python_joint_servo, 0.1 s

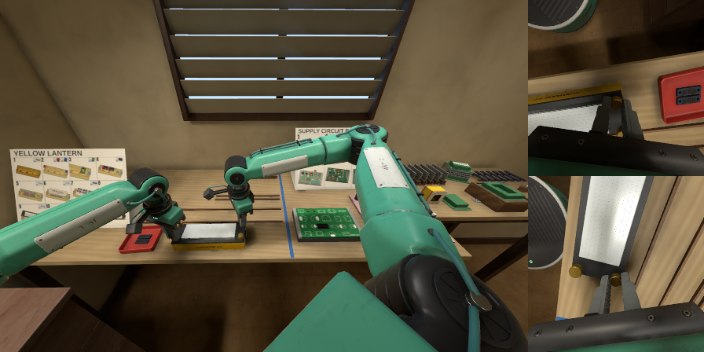R joints 101 54 -107 117 92 -80 -18, 512 -251 69, 0 0 -100, 98 -19 0, 17. L joints 87 12 -89 86 -94 90 18, 593 -41 70, 0 -1 -100, 83 56 0, 17. Torso joints 512. Base. Camera 126 -55 551, 66 -50 -56, -61 -80 0
right.servo_j([1.759, 0.941, -1.862, 2.037, 1.604, -1.396, -0.307])
right.gripper.move(0.017)
left.servo_j([1.512, 0.204, -1.546, 1.492, -1.634, 1.569, 0.314])
left.gripper.move(0.017)
torso.move(0.512)
base.move(0.000, 0.000, 0.000)

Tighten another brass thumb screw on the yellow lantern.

right.servo_j([1.780, 0.939, -1.881, 2.039, 1.615, -1.388, 0.217])
right.gripper.move(0.013)
left.servo_j([1.524, 0.202, -1.554, 1.489, -1.625, 1.569, -0.209])
left.gripper.move(0.013)
torso.move(0.509)
